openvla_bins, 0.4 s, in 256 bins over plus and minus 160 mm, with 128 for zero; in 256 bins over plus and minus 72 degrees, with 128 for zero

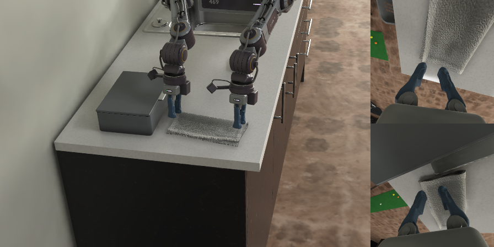R -32 -38 1849, 0 92 40, 39 -37 84, 24. L 156 -6 1778, -2 93 37, 39 -33 86, 24. Base. Camera 1032, -6 -84 -54

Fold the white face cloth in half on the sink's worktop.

138 80 131 128 128 128 84 137 81 131 128 128 128 83 128 128 128
